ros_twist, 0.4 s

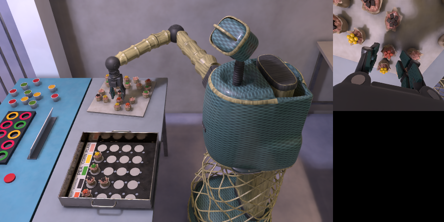R 616 -500 83, 1 0 -100, -96 29 -1, 55. Base. Camera 530 1080 1261, -10 -75 -65, -98 18 -5

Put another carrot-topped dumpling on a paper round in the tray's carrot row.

twist: {linear: {x: 0.001, y: 0.001, z: -0.086}, angular: {x: 0.00, y: 0.01, z: -0.10}}
gripper: {position: 0.055}
cmd_vel: {linear: {x: 0.000, y: 0.000}, angular: {z: 0.000}}
